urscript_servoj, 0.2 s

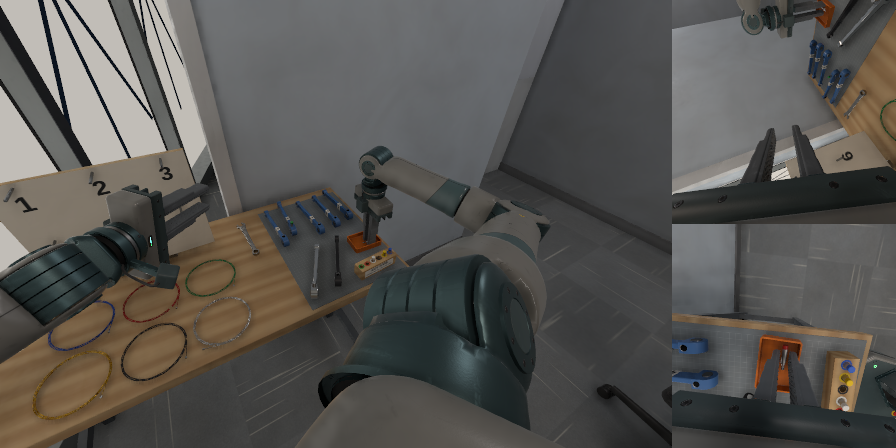R joints -38 63 46 99 70 -96 -64, 305 -729 19, 0 0 -100, -80 60 0, 15. L joints 80 0 -85 102 -152 32 -43, 528 -374 314, 25 -95 -21, 8 24 -97, 28. Torso joints 691. Camera 93 -81 626, 35 -69 -63, -89 -45 0
servoj([-0.6711, 1.0952, 0.7962, 1.7205, 1.2134, -1.6837, -1.1228]) # right
rq_move(226) # right
servoj([1.4009, 0.0024, -1.4806, 1.7822, -2.6557, 0.5576, -0.7502]) # left
rq_move(199) # left
set_torso([0.691])

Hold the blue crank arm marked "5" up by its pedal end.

servoj([-0.6735, 1.0976, 0.8092, 1.7241, 1.2177, -1.6954, -1.1220]) # right
rq_move(210) # right
